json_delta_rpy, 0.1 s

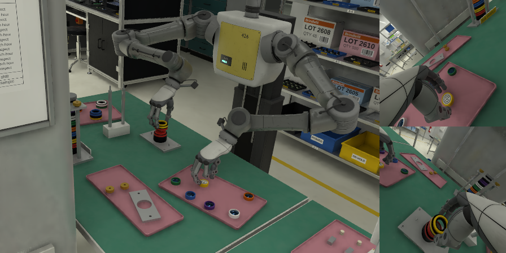R 512 -36 90, 0 0 -100, 100 4 0, 46, tips 13 19 134, 26 81 136, 6 81 135, -11 46 60. L 601 294 34, 0 0 -100, -98 17 0, 41, tips 14 -21 134, 26 -79 135, 7 -79 135, -11 -43 71. Base. Camera 1483 1000 755, -67 -61 -43, -70 71 9

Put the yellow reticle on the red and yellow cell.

{"right": {"position": {"x": 0.2, "y": -0.6, "z": -5.4}, "grip": 0.30}, "left": {"position": {"x": 0.0, "y": 0.2, "z": -2.9}, "grip": 0.37}}
